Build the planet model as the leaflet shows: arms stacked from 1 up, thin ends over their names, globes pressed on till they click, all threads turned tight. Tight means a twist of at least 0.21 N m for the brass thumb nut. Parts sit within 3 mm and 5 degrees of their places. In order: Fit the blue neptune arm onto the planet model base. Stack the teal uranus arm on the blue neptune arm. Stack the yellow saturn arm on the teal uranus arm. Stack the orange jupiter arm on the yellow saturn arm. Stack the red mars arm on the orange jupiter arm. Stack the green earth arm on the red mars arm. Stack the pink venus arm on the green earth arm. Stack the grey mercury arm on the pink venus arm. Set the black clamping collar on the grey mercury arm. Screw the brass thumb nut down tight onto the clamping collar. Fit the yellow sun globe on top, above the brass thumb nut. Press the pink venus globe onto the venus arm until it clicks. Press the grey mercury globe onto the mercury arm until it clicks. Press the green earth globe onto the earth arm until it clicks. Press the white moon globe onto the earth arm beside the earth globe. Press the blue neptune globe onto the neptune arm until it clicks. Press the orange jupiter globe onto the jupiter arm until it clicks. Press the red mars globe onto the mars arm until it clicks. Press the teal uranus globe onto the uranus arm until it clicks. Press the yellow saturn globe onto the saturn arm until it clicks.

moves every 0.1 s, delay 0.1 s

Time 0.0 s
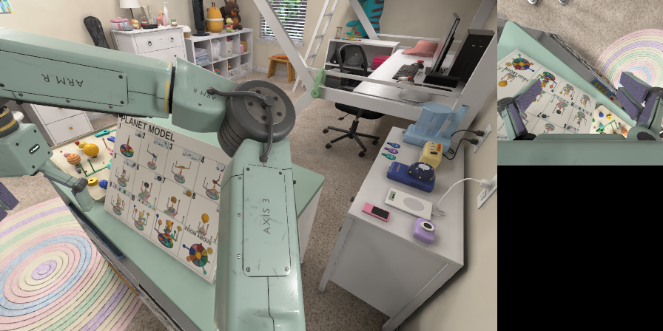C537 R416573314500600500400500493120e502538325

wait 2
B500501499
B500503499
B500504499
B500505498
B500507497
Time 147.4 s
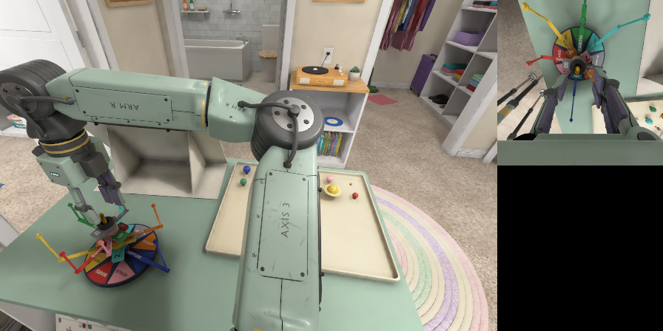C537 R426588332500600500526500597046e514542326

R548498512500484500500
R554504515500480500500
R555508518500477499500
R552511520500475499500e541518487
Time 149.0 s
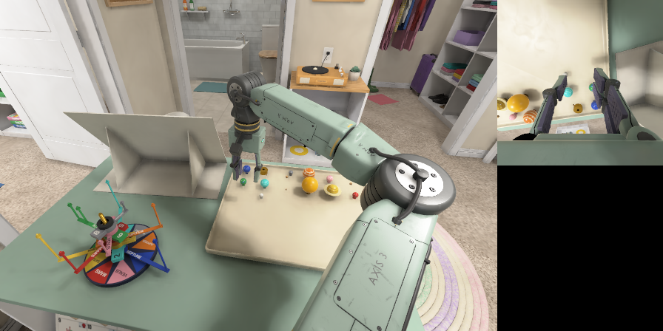C537 R501606380500600499405500531046e558560311

R523515551501478500500
R519515548501482499500
R515514543501487499500
R511513535502493500500
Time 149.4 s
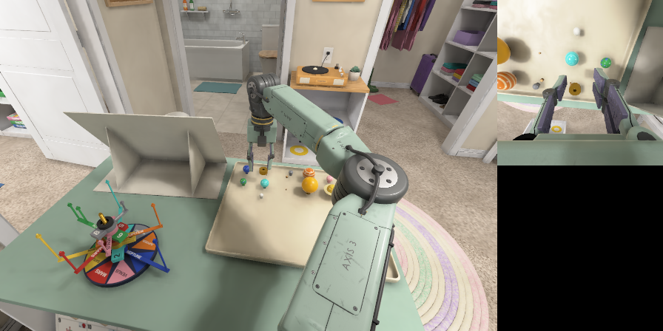C537 R511612401500600499400500502046e549565319

R507512527502497500500
R503510518
R500507510501500499500
hold
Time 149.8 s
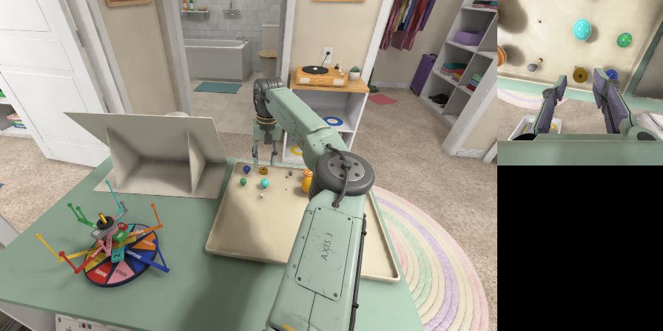C537 R514617411500600499400500498046e540568325

hold
hold
hold
hold
R500504500
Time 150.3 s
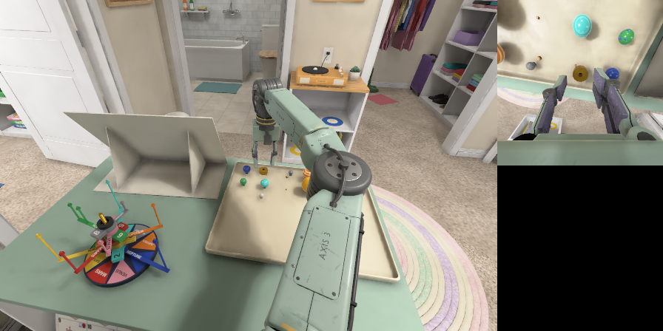C537 R514618411500600500400500498046e539568325

R500509500
R499514500
R499517500
R500515500
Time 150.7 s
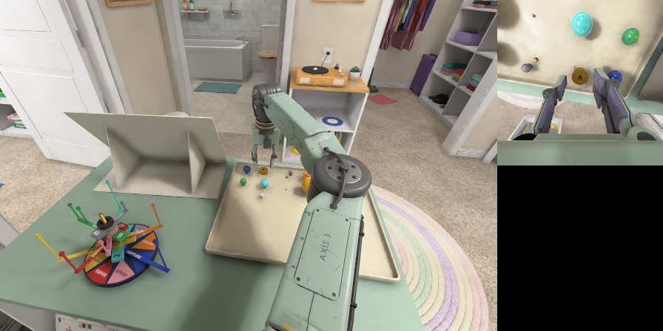C537 R514621411500600500400500498046e540570325

R501510500
hold
R500501500
R500500500500500500480
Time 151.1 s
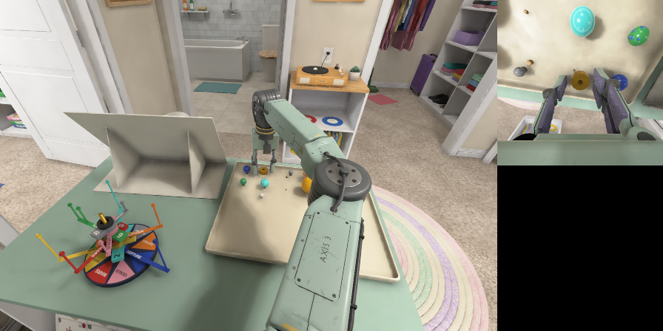C537 R514626411500600500400500498046e540572325

hold
hold
hold
hold
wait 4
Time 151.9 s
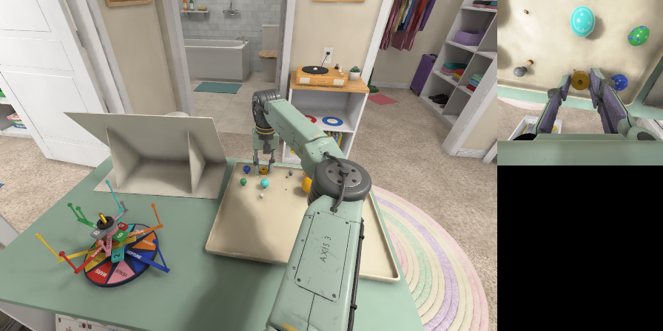C537 R514626411500600500400500498035e540572325

hold
hold
R500500500500500500496
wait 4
R500494500
R499489499
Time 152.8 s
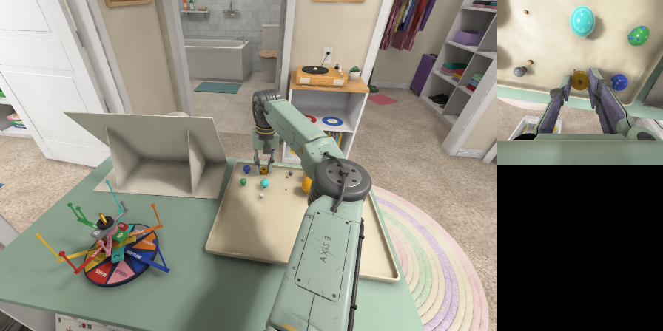C537 R514626411500600500400500498029e540572325

R498483495
R496480488
R493478477500497500500
R488478465499493500500
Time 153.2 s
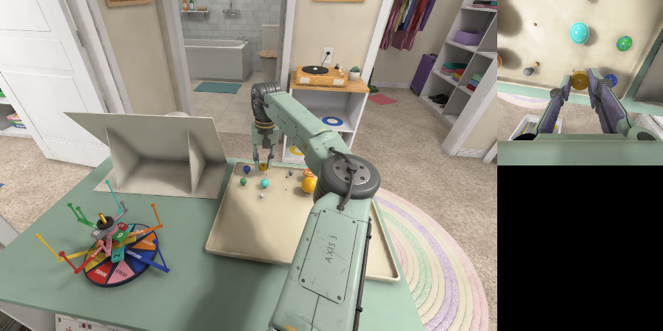C537 R512618408500600501400500498029e542569324

R483478455499490501500
R478478450499487501500
R475479448499484500500
R472480448499482500500
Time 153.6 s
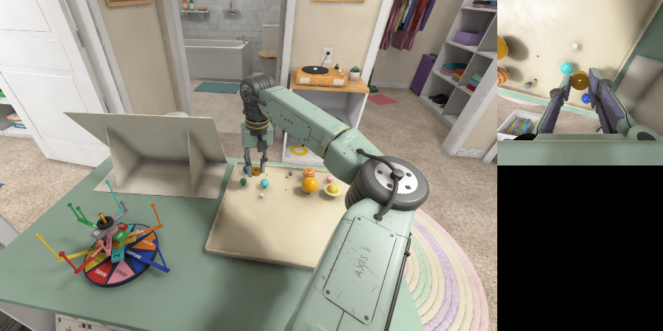C537 R504609388500600501402500481029e554564315

R469481450499481501500
R465481451498479501500
R463481454498479500500
R460481458499479500500
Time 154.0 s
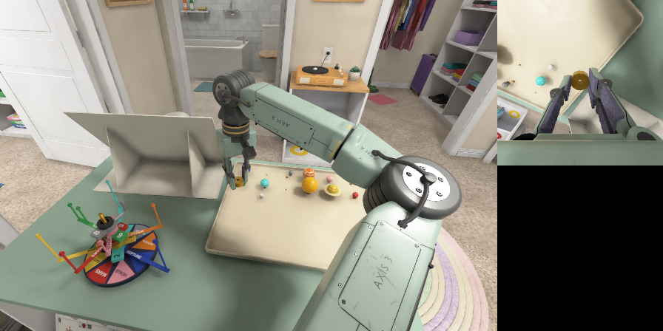C537 R491601367500600501411500453029e559560310

R457481460499478500500
R455481462499478500500
R451481465499478501500
R448481468499478501500
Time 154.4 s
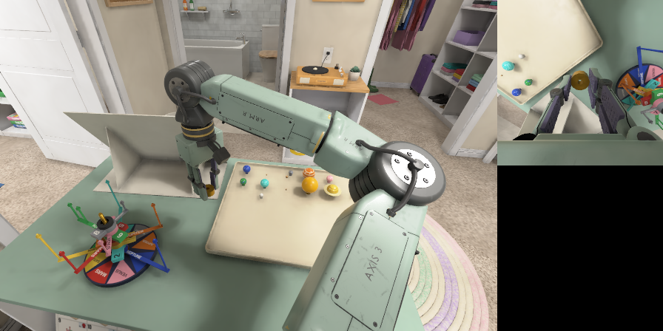C537 R473592350501600501430501428029e553556313

R447482472500480500500
R446483475500481500500
R444485478500483501500
R443487481500485501500
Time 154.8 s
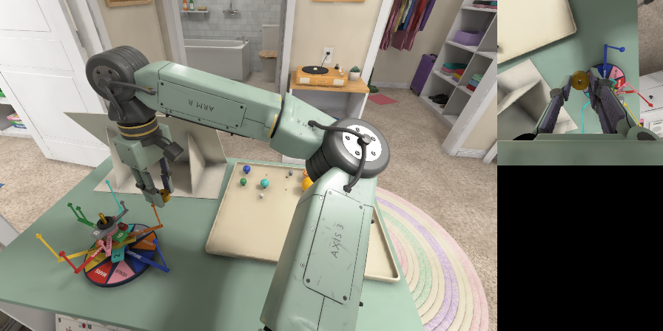C537 R450585338501600500455501411029e537551322

R446491485500487501500
R451496488500490501500
R460503492e464495506
R471509495500498500500
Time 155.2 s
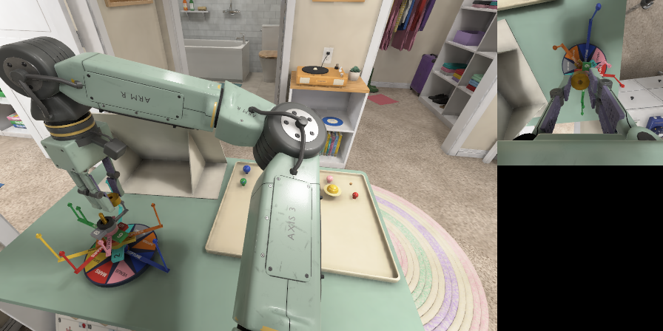C537 R427582332500600500471500404029e516547328

R484510498
R492509499
R498505500
R500502500
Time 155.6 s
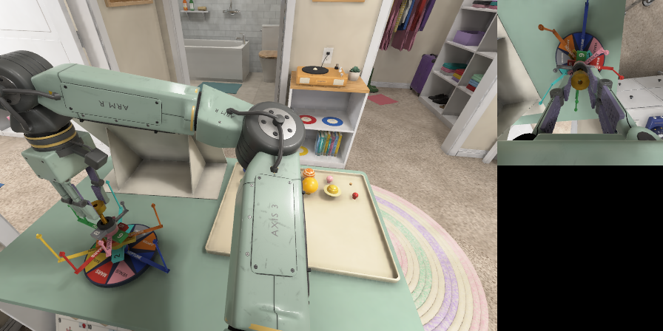C537 R421586331500600500471500404029e508548329

hold
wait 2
R500502500
R500506500
R500510500
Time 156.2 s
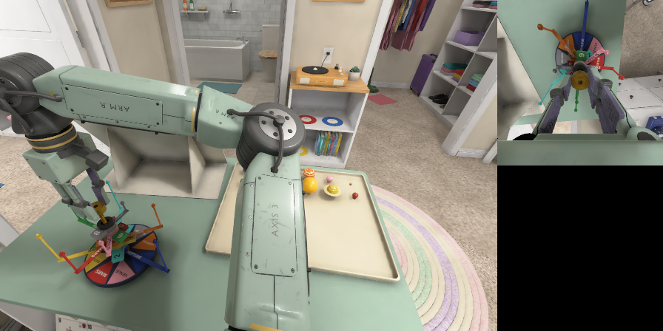C537 R421587331500600500471500404029e508548329

R500513500
R500512500
R500511500
R500509500
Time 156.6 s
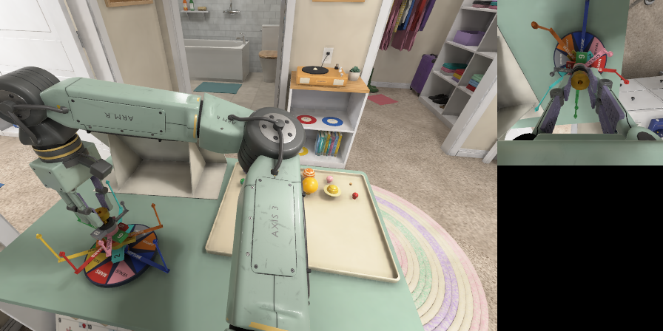C537 R421592331500600500471500404029e509551330

R500507500
hold
hold
R500500500500522500500
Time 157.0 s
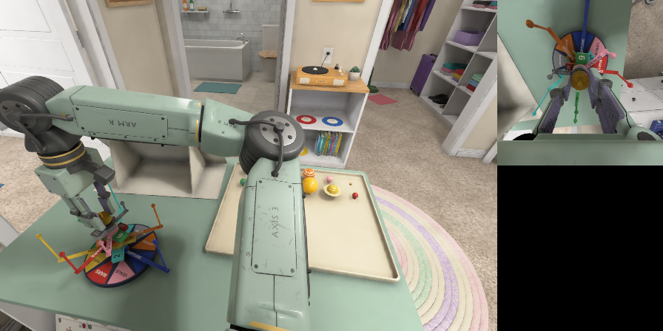C537 R421595331500600500471500404029e509552330

R500500500500545500500
R500500500500553500500
R500500500500553500500
R500500500500554500500e502494497
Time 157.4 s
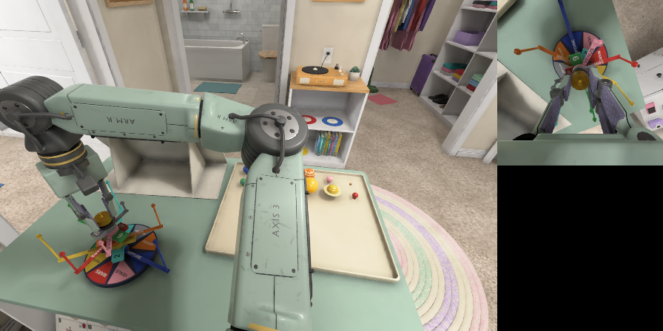C537 R421595331500600500427500432029e510548329

R500500500501554500500e501499499
R500500500500554500500e500502501
R500500500500554500500
R500500500500554500500e500500500
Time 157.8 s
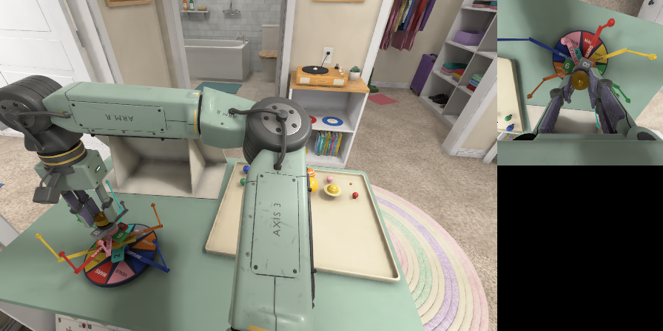C537 R421594331500600500400500506029e510546328

R500500500500554500500e500501500
R500500500500554500500e500505502
R500500500501554500500e500500500
R500500500500555500500e500503501
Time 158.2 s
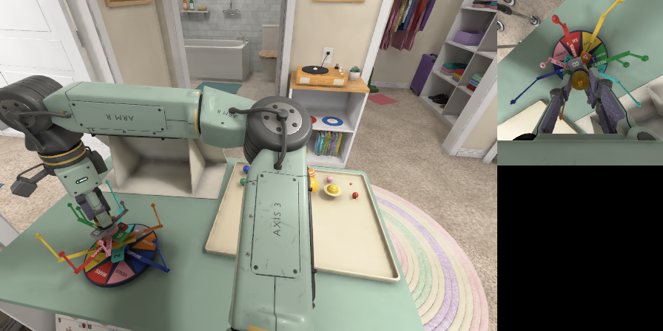C537 R421594331500600500434500576029e510546328

R500500500500554500500e500500500
R500500500501555500500e500499500
R500500500501555500500e501498499
R500500500500554500500e500501500
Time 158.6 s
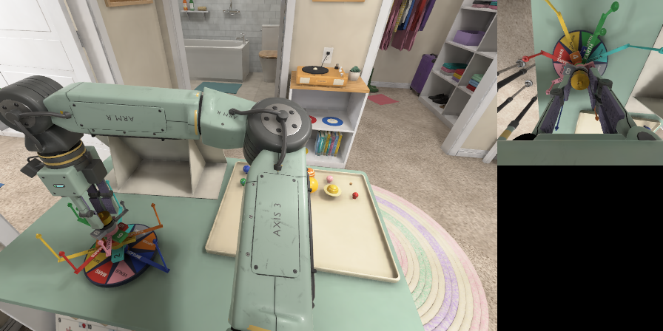C537 R421595331500600500510500600029e510546328

R500500500500555500500e500500500
R500500500501554500500e500497499
R500500500500554500500e500500500
R500500500500555500500e500500500
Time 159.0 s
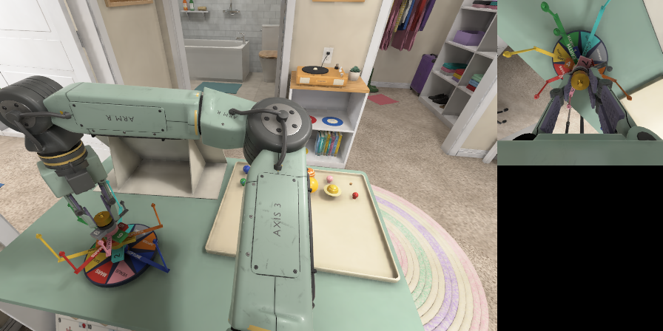C537 R421595331500600500579500562029e510545328

R500500500500554500500e499502501
R500500500500555500500
R500500500500554500500e500500500
R500500500500554500500e500500500
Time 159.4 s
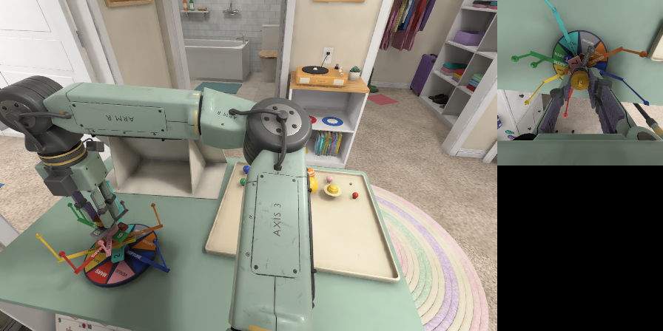C537 R421595331500600500600500496029e511545327

R500500500500554500500e500500500
R500500500500554500500e500499500
R500500500500551500511
R500500500500532500500
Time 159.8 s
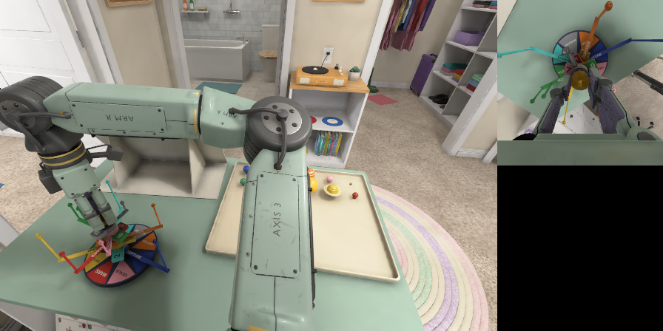C537 R421595331500600500558500418029e510545328

R500500500500511500500
R500500501500502500500
R500500500500496500500
R500499500500477500500
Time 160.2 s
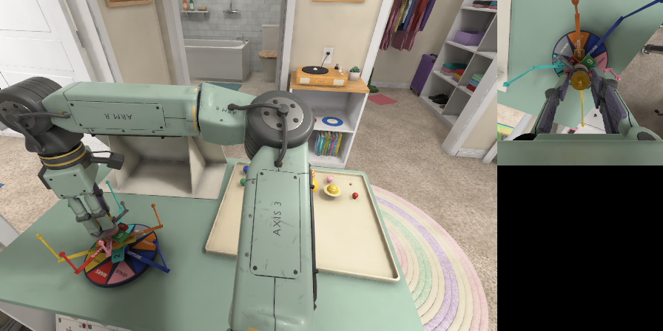C537 R421595331500600500532500405040e511542326

R500500500500457500500e498518508
R500501500500447500500
R500500500500444500500
R500500500500446500500
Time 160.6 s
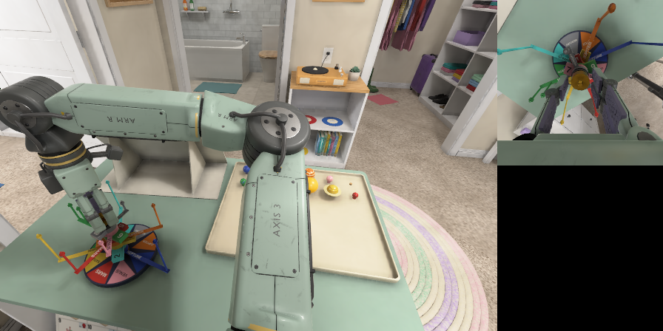C537 R421595331500600500576500435040e510548329

R500500500500445500500
R499500500500445500500e497509503
R500500500500446500500e499503501
R500500500500446500500e499502501
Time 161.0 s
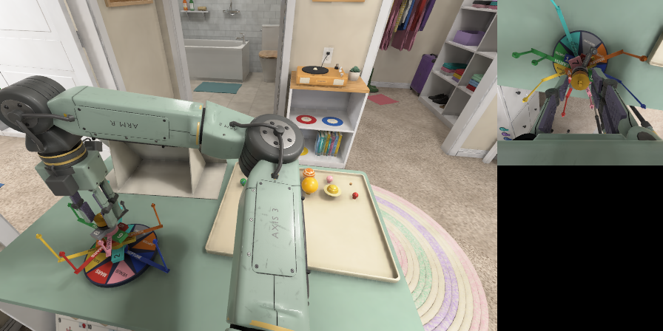C537 R421595331500600500600500502040e509554331

R500500500500446500500e500497499
R500500499500445500500
R500500500500446500500e500501500
R500501500500445500500e500499500
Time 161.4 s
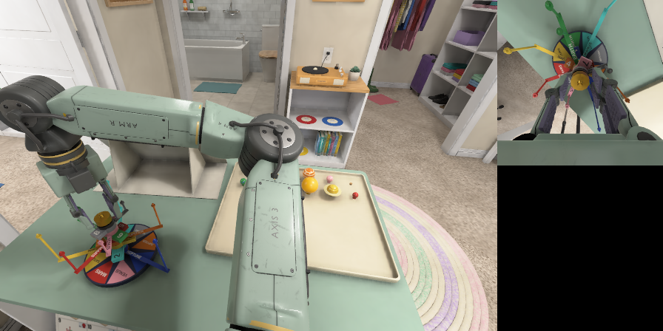C537 R421594331500600500560500580040e509554331

R500500500500445500500e500500500
R500500500500444500500e501497499
R500500500500446500500
R500499500500444500500e500500500
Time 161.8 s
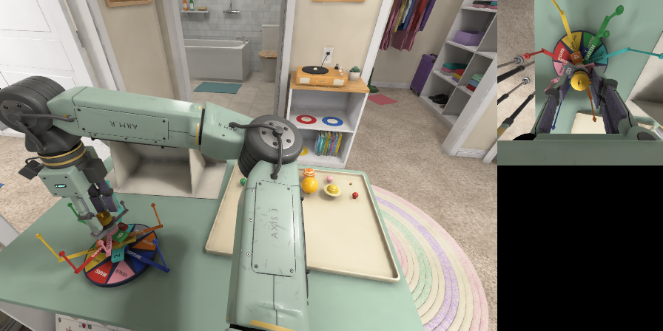C537 R421595331500600500483500599040e509554331

R500500500500445500500e500500500
R500500500500445500500e500500500
R500500500500446500500e501497499
R500500500500445500500
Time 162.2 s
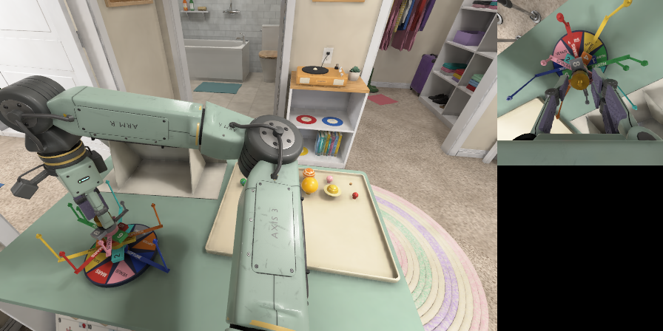C537 R421595331500600500416500555040e509554331

R500500500500445500500e500500500
R500501500500446500500e500498499
R500500500500445500500e500500500
R500500500500445500500e501497499
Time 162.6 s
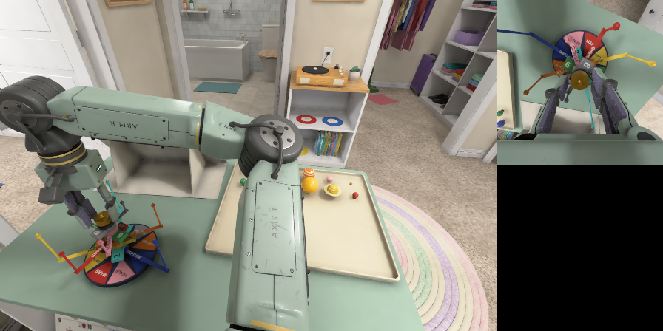C537 R421595331500600500403500476040e509554331

R500500500500446500500
R500500500500446500500
R499500500500449500500
R500500500500468500500
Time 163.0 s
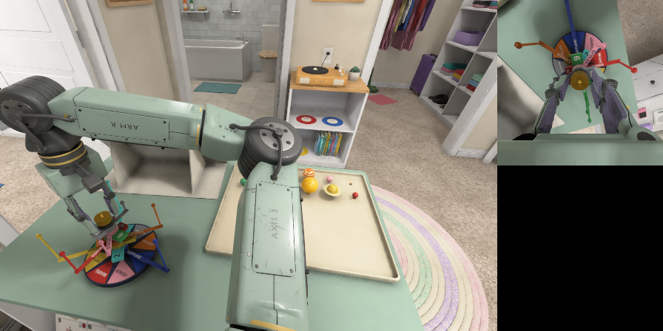C537 R421595331500600500442500418040e508556332

hold
hold
R500500501500500500483
hold
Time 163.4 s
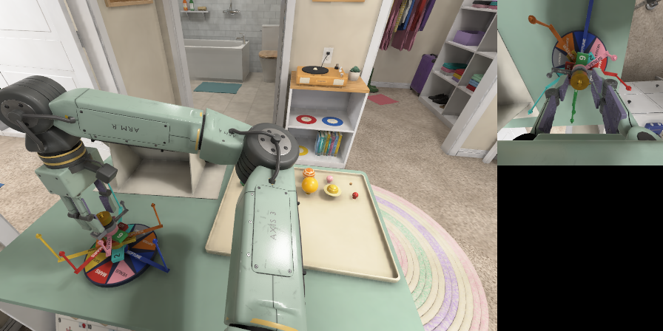C537 R421594331500600500478500403040e508559333

R500500500
hold
hold
hold
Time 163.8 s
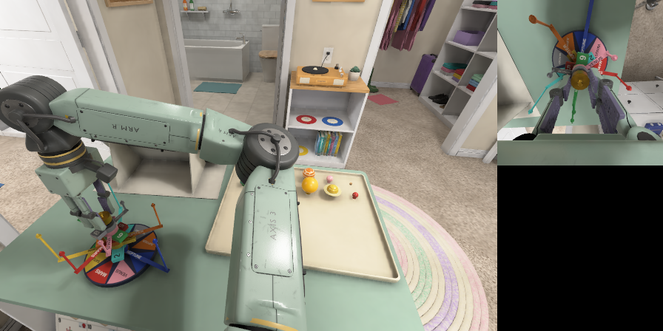C537 R421594331500600500478500402030e508559333

hold
R500500500501500500490
hold
hold
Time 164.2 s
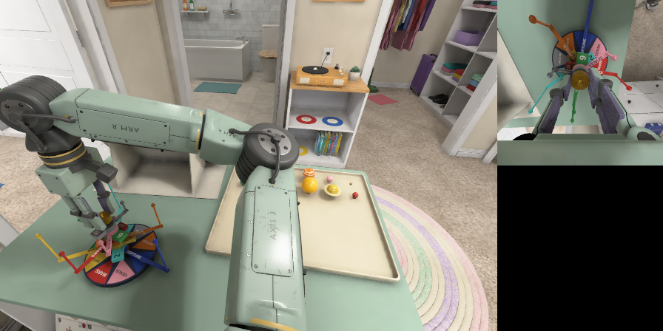C537 R421594331500600500478500403030e508559332

hold
R500500500500500500500
hold
hold
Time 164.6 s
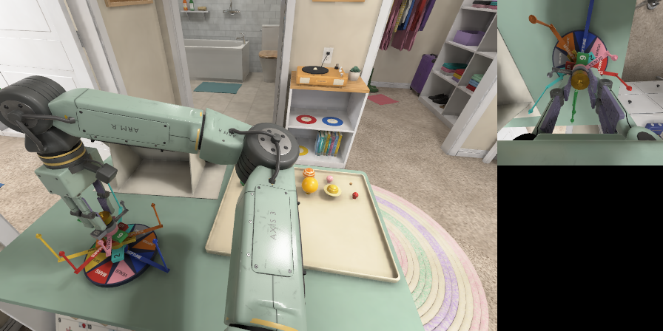C537 R421595331500600500478500403029e508559332

R500500500500523500500
R500500500500545500500
R500500500500554500500
R500500500500554500500
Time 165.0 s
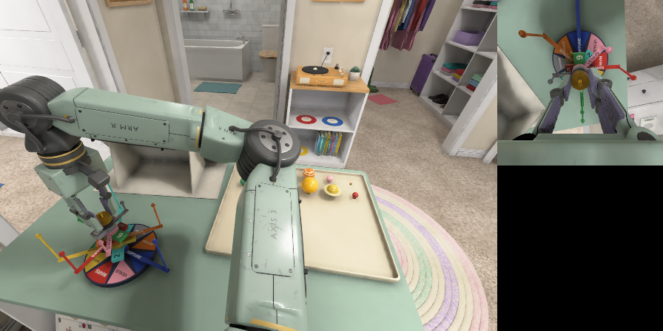C537 R421595331500600500456500410029e508556332

R500500500500555500500e504480493
R500500500500555500500
R500500500500555500500
R500500500500555500500e502491496
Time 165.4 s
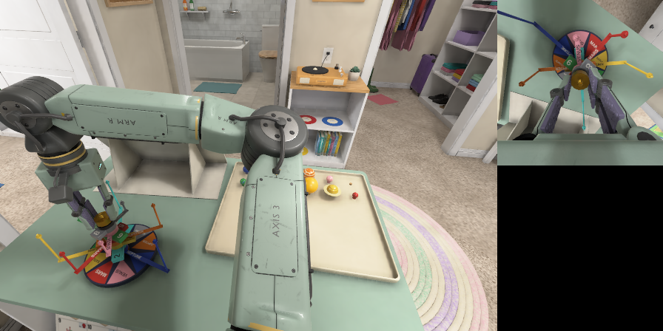C537 R421595331500600500402500479029e510548329

R500500500500555500500e501497498
R500500499500554500500e501496498
R499500499500556500500e500500500
R499500500500554500500e500500500
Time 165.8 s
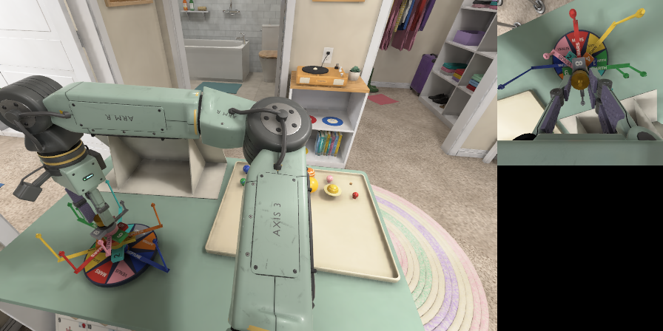C537 R421595331500600500418500557029e510545327

R499500500500554501500e500503501
R499500500500555500500e501501501
R499500500500554500500e500503502
R499500500501555500500
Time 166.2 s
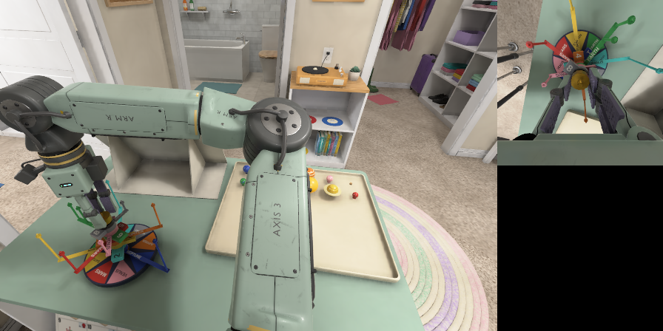C537 R421595331500600500475500597029e510545328

R499500500501556500500e500501500
R499500500501555500500e500501500
R499500500501554500500e500505502
R499500500501555500500
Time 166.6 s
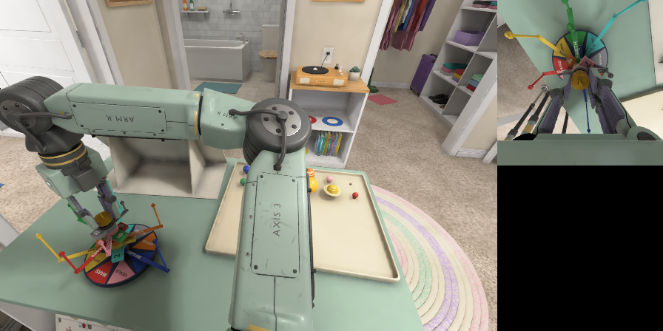C537 R421595331500600500562500579029e510545328

R499500500501555500500e500498499
R499500500501555500500e500499500
R499500501500554500500e500502501
R499500501500554500500e500500500
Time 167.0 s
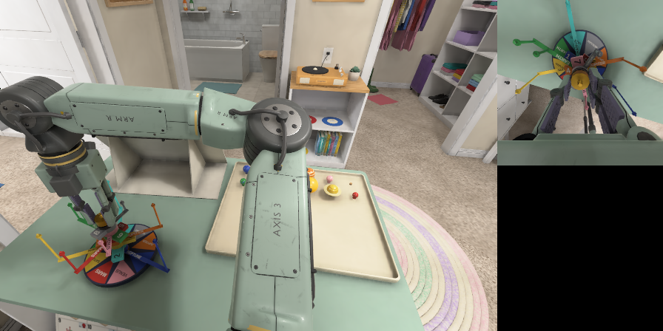C537 R421595331500600500600500509029e510546328

R500500501501555500500e500497498
R500500500501555500500e500500500
R500500500500555500500
R500500500500550500511
